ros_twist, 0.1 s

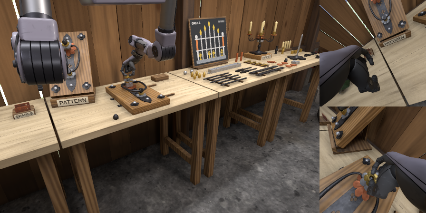R 490 -194 937, -15 20 -97, 90 42 -6, 9, tips 16 29 109, 22 59 110, 5 45 63, -12 43 56, -28 40 51. L 245 299 1033, 0 0 -100, -99 -10 0, 18, tips 16 -23 109, 23 -69 110, 5 -43 74, -11 -40 66, -27 -38 59. Base. Camera -703 287 1323, 78 -46 -43, -52 -85 -3

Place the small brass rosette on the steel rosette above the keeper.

right_twist: {linear: {x: -0.003, y: -0.001, z: -0.011}, angular: {x: 0.00, y: 0.00, z: 0.00}}
right_gripper: {position: 0.000}
right_thumb: {thumb_x: 0.000, thumb_y: 0.000, thumb_z: 0.000}
right_index: {index_x: 0.000, index_y: 0.000, index_z: 0.000}
right_middle: {middle_x: 0.000, middle_y: 0.000, middle_z: 0.000}
right_ring: {ring_x: 0.000, ring_y: 0.000, ring_z: 0.000}
right_little: {little_x: 0.000, little_y: 0.000, little_z: 0.000}
left_twist: {linear: {x: 0.000, y: 0.000, z: 0.000}, angular: {x: 0.00, y: 0.00, z: 0.00}}
left_gripper: {position: 0.018}
left_thumb: {thumb_x: 0.000, thumb_y: 0.000, thumb_z: 0.000}
left_index: {index_x: 0.000, index_y: 0.000, index_z: 0.000}
left_middle: {middle_x: 0.000, middle_y: 0.000, middle_z: 0.000}
left_ring: {ring_x: 0.000, ring_y: 0.000, ring_z: 0.000}
left_little: {little_x: 0.000, little_y: 0.000, little_z: 0.000}
cmd_vel: {linear: {x: 0.000, y: 0.000}, angular: {z: 0.00}}
